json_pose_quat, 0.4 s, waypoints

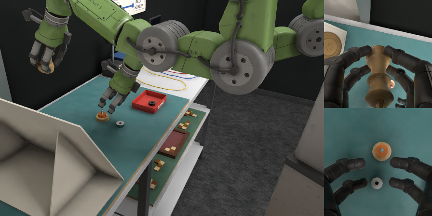R 493 233 882, 36 24 -90, 55 -84 0, 34, tips 18 -25 131, 18 25 131, -18 25 131, -18 -25 131. L 586 396 1034, 39 15 -91, 59 -80 13, 17, tips 19 16 145, 18 -18 146, -18 -19 145, -18 20 146. Base. Camera -225 635 1352, 65 -58 -50, -63 -77 7
{"right": {"position": [0.493, 0.233, 0.882], "rotation": [0.064, -0.934, -0.280, -0.213], "gripper": 0.034, "thumb": [0.018, -0.025, 0.131], "index": [0.018, 0.025, 0.131], "middle": [-0.018, 0.025, 0.131], "ring": [-0.018, -0.025, 0.131]}, "left": {"position": [0.586, 0.396, 1.034], "rotation": [0.006, -0.923, -0.318, -0.216], "gripper": 0.017, "thumb": [0.019, 0.016, 0.145], "index": [0.018, -0.018, 0.146], "middle": [-0.018, -0.019, 0.145], "ring": [-0.018, 0.020, 0.146]}, "base": [0.000, 0.000, 0.000]}

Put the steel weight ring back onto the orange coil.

{"right": {"position": [0.476, 0.227, 0.867], "rotation": [0.064, -0.933, -0.287, -0.209], "thumb": [0.018, -0.024, 0.130], "index": [0.018, 0.024, 0.131]}, "left": {"rotation": [0.007, -0.924, -0.318, -0.211], "gripper": 0.002, "thumb": [0.018, 0.011, 0.143], "index": [0.018, -0.007, 0.141], "middle": [-0.018, -0.008, 0.141], "ring": [-0.018, 0.007, 0.142]}, "base": [0.000, 0.000, -0.001]}
